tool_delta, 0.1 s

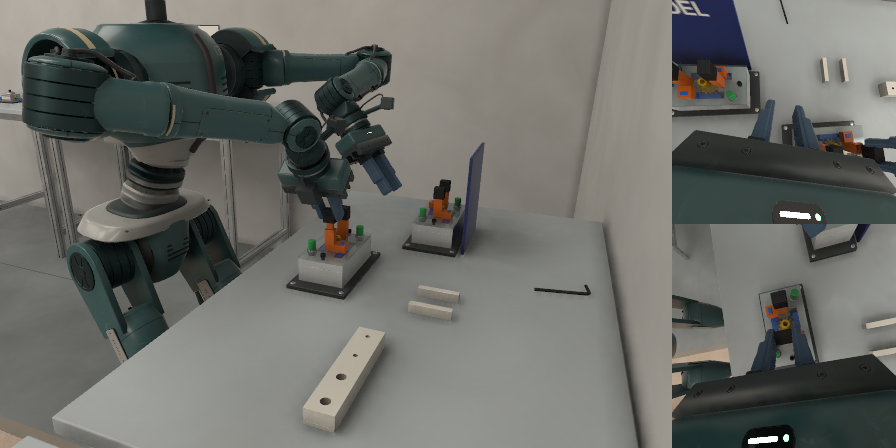R -8 311 885, 24 82 53, 92 -3 -38, 22. L 107 293 991, 53 76 -38, -59 1 -81, 26. Base. Camera 438, 0 35 94, 100 -1 0

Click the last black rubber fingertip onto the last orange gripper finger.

R495499505500500500478 L500500501500500500500 B500500500
